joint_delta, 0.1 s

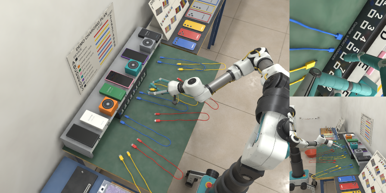R joints 22 60 -63 114 -15 -45 84, 609 -260 65, 83 8 -55, 55 5 84, 49, tips 0 53 154, 17 10 200, -17 10 200. Torso joints 433. Base. Camera 223 572 1385, 25 -49 -83, -90 -44 -1

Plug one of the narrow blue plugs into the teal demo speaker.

R512467499446502528488499t500500500i500500500m500500500 B500500500
